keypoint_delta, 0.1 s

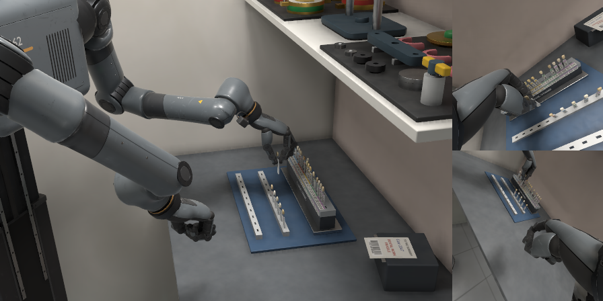R -95 646 882, 1 100 0, 78 0 62, 0, tips 36 77 95, 30 110 121, 6 41 65, -13 37 59. L 113 656 1280, 5 100 0, -98 5 -20, 8, tips 24 -41 123, 24 -54 124, 6 -76 125, -15 -76 121. Base. Camera 804, -2 44 90, 100 4 0

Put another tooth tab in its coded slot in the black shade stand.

R501500499500501501500501501i500500500m500500500r500500500 L536496465506500501491501498t502485494i499514494m500500500r500500500 B500500500
